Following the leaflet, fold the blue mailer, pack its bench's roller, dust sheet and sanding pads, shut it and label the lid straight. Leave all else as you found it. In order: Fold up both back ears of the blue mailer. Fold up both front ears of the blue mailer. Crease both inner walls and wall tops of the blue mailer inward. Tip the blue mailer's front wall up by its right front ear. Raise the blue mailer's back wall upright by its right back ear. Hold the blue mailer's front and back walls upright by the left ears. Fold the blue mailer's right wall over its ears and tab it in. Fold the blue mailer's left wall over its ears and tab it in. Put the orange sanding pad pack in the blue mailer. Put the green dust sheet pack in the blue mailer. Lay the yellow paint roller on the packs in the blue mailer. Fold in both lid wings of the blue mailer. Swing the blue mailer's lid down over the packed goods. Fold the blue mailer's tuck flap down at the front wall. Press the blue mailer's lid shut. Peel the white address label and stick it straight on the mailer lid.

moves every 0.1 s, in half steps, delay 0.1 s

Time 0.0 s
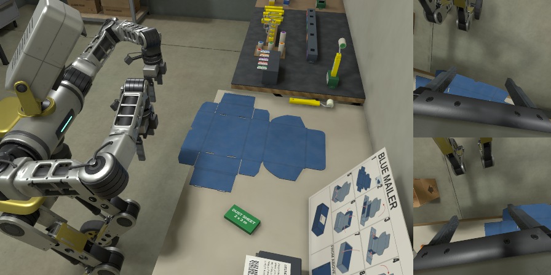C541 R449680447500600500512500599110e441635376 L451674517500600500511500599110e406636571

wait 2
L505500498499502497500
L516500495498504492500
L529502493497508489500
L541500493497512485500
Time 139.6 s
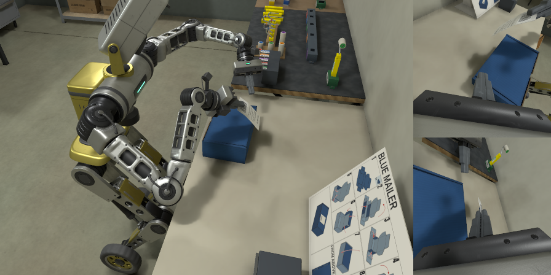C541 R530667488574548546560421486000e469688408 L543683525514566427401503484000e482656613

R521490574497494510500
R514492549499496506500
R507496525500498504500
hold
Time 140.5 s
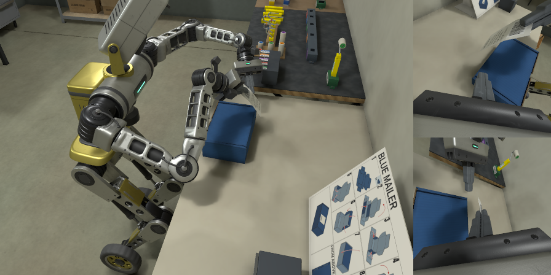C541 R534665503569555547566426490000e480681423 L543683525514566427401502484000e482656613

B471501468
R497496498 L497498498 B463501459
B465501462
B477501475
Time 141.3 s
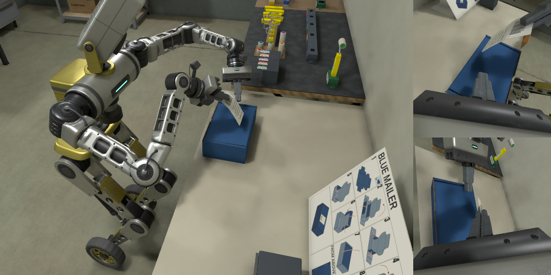C541 R517665492574555538564426481000e453681420 L529683513504566425400502496000e480656608

hold
L502500501
hold
hold
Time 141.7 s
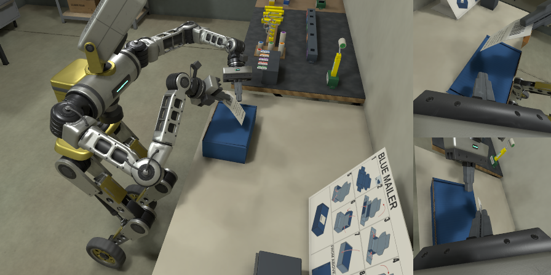C541 R517665492574555538565426481000e454681420 L530683513504566425400502496000e480656608

R502518505 L500500500
R504536509500498500500
R504542509
R502536508
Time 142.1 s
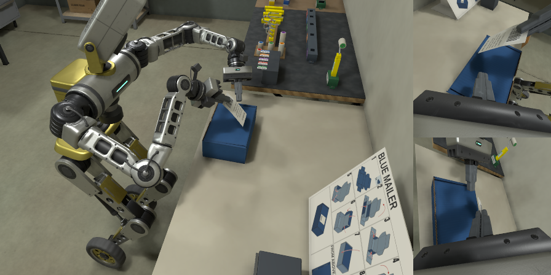C541 R518669493574555539565426482000e453683420 L530683513504566425400502496000e480656608

R501522507
R501510503
hold
R500502500
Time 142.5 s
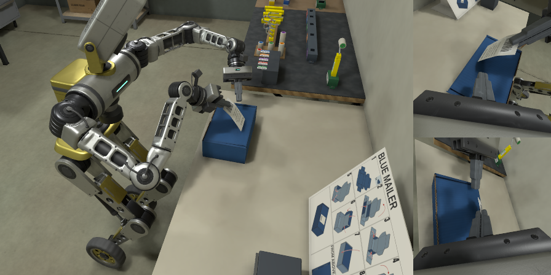C541 R518675494574555539565426482000e451686420 L530683513504566425400502496000e480656608

hold
hold
R505518503 L498500499
R508536507 L497500498500498500500
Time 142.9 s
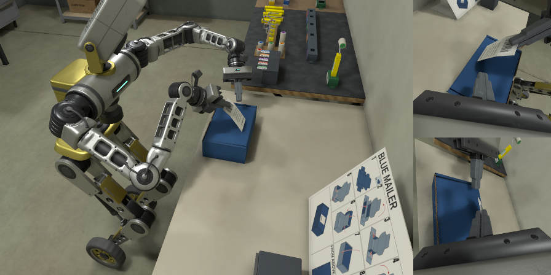C541 R518675494574555539565426482000e451686420 L530683513504566425400502496000e480656608

R498534508 L497500494
R484524507 L497500489
R479526504 L494502478
R479530504 L491506467
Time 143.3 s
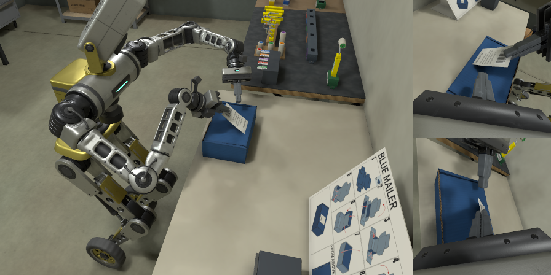C541 R517682496574555539565426482000e449690420 L529683511505566425400503495000e480656608

R482532504 L486510455
R486534504 L483516445
R491530504 L485524441
R495524502 L486530444
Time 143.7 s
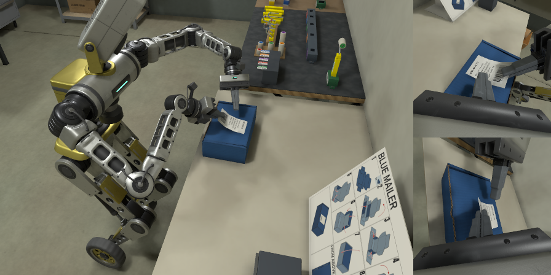C541 R513689497574555539565426482000e445694419 L526686501505567425400503496000e485657604

R497514501 L487532454
R498506499 L489532466
L495528481
L496522491
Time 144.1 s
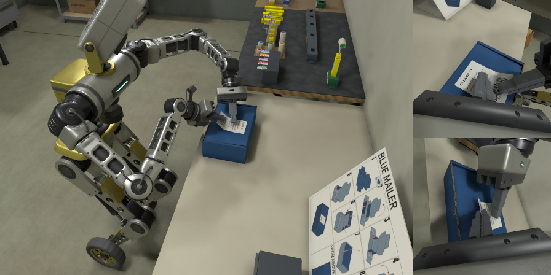C541 R512692497574555539565426482000e444696419 L523693491505566425400502496000e489659598

R500500500 L499516497
L500514500
hold
hold
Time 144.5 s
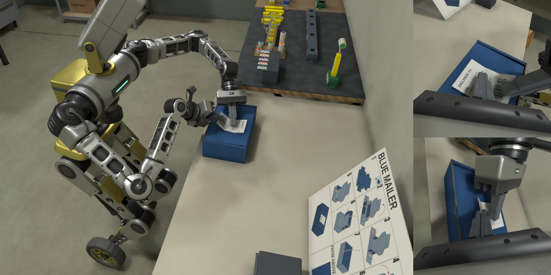C541 R512692497574555539565426482000e444696419 L523695490506566425400503495000e489660597

R500498500498500499522
hold
L499510502
hold
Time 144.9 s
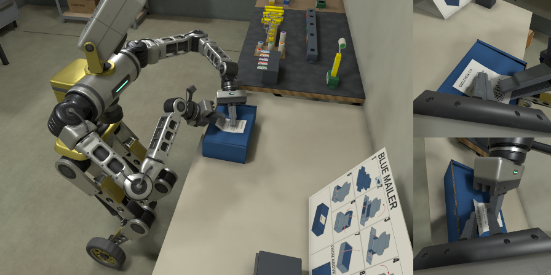C541 R512692497574555539565426482022e444696419 L523695491506566425400503495000e489661597

hold
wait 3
R503502499
hold
hold
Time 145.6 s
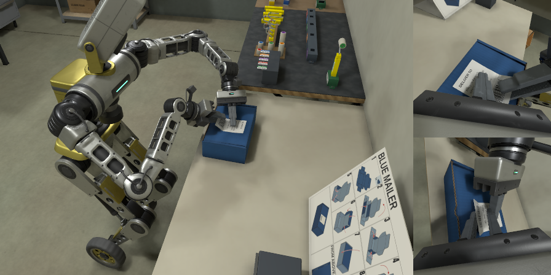C541 R512692497574555539565426482022e444696419 L523695490505566425400503495000e489661597

hold
R477490501
R455480495e490508494
R450470467e481502473
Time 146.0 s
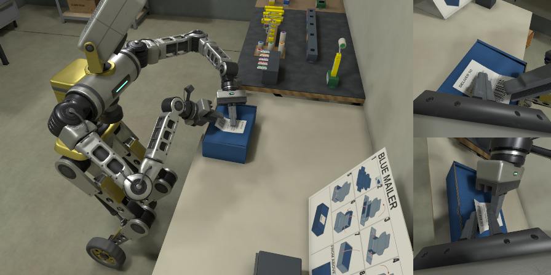C541 R509691497574555539565426482022e444696419 L523695490505566425400503495000e489661597

R455462438
R463456419
R469458421
R482474451
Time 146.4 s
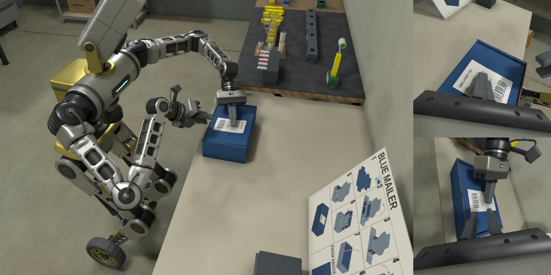C541 R499682483574555539564426482022e438694409 L523695490505566425400503495000e489660597

R495492484
hold
hold
R492490477 L496510503503500502540
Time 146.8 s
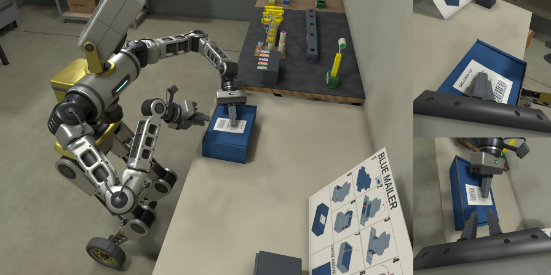C541 R498680479574555539565426482022e435692404 L523695490505566425400503495000e489660597

R484480459 L491510504503500502540
R490486469 L488510505502500501540
R499496490 L490510506502500501540
L493510505502500501532
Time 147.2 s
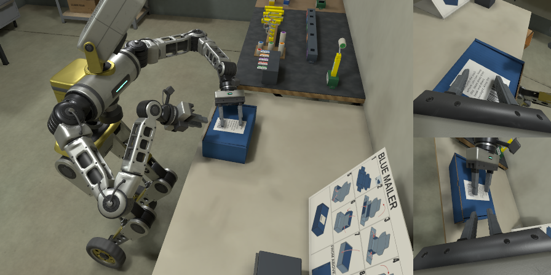C541 R496677473574555539565426482022e432690399 L521695491505566425400503495072e489660598

L494510503
hold
hold
L499510502
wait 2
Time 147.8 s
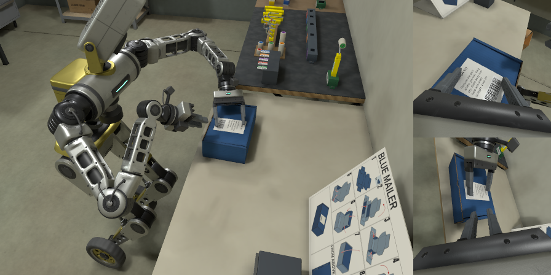C541 R496677473574555539565426482022e432690399 L520696491505565425400503495090e488660599

hold
R500500500500500500540 L502482513
R500500500500500500540 L506456526
R500500500501500498534 L508438548
R500500500 L507440570
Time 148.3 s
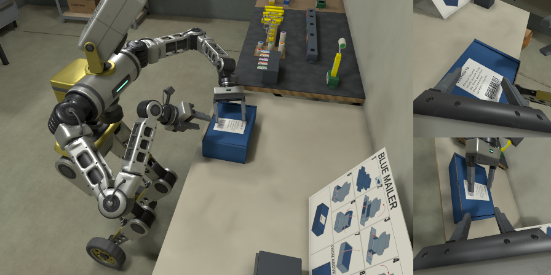C541 R496677473574555539565426482063e432690399 L521691494505566425400502495090e487659600

L508450585
L507460586
L505472574
L504480555
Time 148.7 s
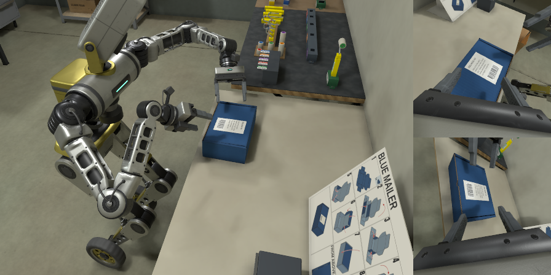C541 R496677473574554539564425482070e431691399 L522680511505566425400503495090e478655610

L504488530
L502496513
hold
L500500500
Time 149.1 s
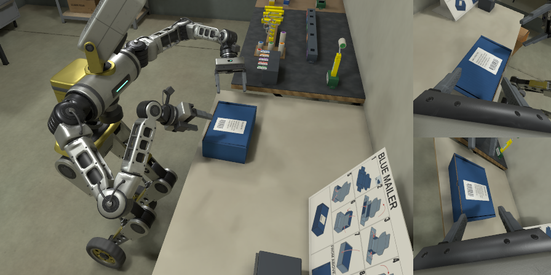C541 R496677473574554539564425482070e431691399 L523677519505566425400502496090e473654614

hold
hold
hold
hold
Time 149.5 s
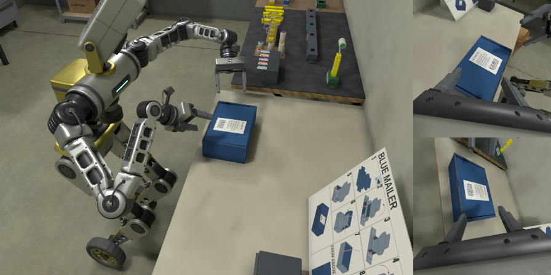C541 R496677473574554539564425482070e431691399 L523677519505566425400502495090e473654614

hold
hold
hold
hold
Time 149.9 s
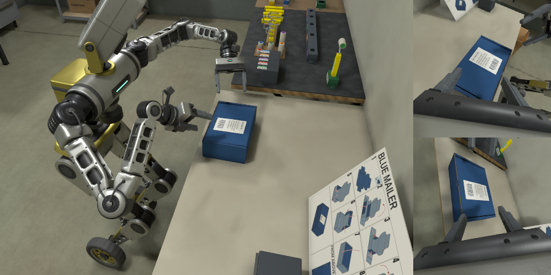C541 R496677473574554539564425482070e431691399 L523677519505566425400502495090e473654614

done
